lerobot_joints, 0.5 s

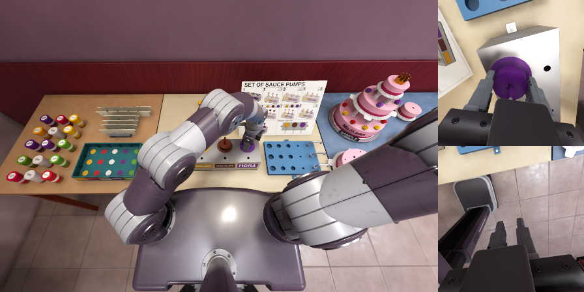R joints 71 -14 33 125 0 36 -71, 139 -415 317, 0 0 -100, 0 -100 0, 21. L joints -43 52 25 64 0 40 -72, 415 -143 137, -1 0 -100, -91 42 1, 54. Torso joints 844. Base. Head 0 62. Camera 6 -4 881, 47 0 -88, 0 -100 0
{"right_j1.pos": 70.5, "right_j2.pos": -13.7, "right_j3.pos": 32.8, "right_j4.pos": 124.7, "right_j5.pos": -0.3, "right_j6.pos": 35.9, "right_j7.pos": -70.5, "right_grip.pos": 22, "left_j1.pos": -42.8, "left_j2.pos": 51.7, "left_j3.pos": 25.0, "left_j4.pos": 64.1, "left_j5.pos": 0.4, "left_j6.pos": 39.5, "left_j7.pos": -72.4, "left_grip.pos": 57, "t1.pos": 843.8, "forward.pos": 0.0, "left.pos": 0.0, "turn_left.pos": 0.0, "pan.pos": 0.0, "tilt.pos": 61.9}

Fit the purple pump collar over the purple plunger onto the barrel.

{"right_j1.pos": 70.5, "right_j2.pos": -13.7, "right_j3.pos": 32.8, "right_j4.pos": 124.7, "right_j5.pos": -0.4, "right_j6.pos": 35.9, "right_j7.pos": -70.4, "right_grip.pos": 22, "left_j1.pos": -42.4, "left_j2.pos": 51.0, "left_j3.pos": 25.5, "left_j4.pos": 64.7, "left_j5.pos": 0.7, "left_j6.pos": 38.7, "left_j7.pos": -132.4, "left_grip.pos": 52, "t1.pos": 843.9, "forward.pos": 0.0, "left.pos": 0.1, "turn_left.pos": 0.0, "pan.pos": 0.0, "tilt.pos": 61.9}
